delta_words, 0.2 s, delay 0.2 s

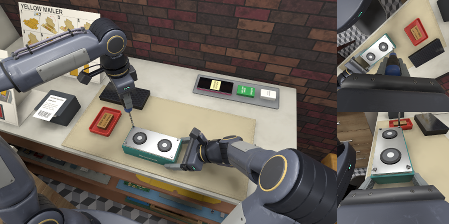R -12 716 373, -77 58 27, 33 0 94, 90. L -150 522 456, 0 100 0, -47 0 88, 29. Base. Camera 1542, -3 79 61, 100 4 0

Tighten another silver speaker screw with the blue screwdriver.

R right 0 tipaway 0 close 10 L left 2 down 5 near 1 cw 49 close 29 B500500500
